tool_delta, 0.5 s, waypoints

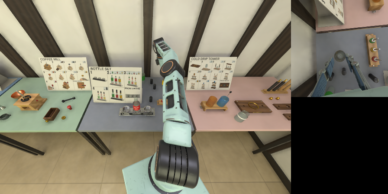R 173 571 792, 28 96 6, 19 0 -98, 45. Base. Camera 731, 0 74 67, 100 0 0

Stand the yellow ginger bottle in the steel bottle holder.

R509499507501501499467 B500500500
